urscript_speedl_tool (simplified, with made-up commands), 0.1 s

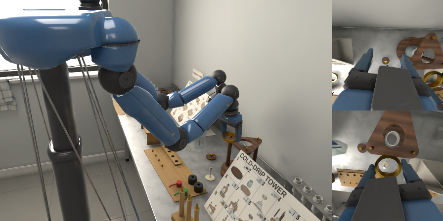R 313 580 1053, 16 98 12, 60 0 -80, 75. L 350 554 1247, 37 93 7, 15 1 -99, 80. Base. Camera 824, 0 40 92, 100 -1 0

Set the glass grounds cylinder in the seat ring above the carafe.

right: speedl(in_tool([0.183, 0.071, 0.032, 0.00, -0.23, 0.16]), a=5)
right: rq_move(78)
left: speedl(in_tool([-0.093, -0.191, -0.064, 0.19, 0.18, -0.47]), a=5)
left: rq_move(38)
set_base([0.000, 0.000, 0.00])
